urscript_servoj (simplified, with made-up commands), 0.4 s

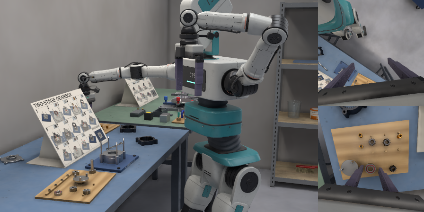R joints 81 67 -88 44 -87 83 -143, 461 -647 883, 1 1 -100, 86 51 1, 58. L joints -6 134 35 108 -40 95 -143, 336 285 1201, 0 0 -100, 0 100 0, 128. Torso joints 371. Base. Camera 1107 1613 1450, -43 -88 -20, -90 44 0
right: servoj([1.4193, 1.1622, -1.5339, 0.7745, -1.5260, 1.4502, -2.4976])
right: rq_move(140)
left: servoj([-0.1094, 2.3455, 0.6111, 1.8830, -0.7035, 1.6596, -2.4930])
left: rq_move(0)
set_torso([0.371])
set_base([0.000, 0.000, 0.0000])

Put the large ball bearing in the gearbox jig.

right: servoj([1.4051, 1.1588, -1.5336, 0.7681, -1.5204, 1.4365, -2.5013])
set_base([0.000, 0.000, 0.0005])
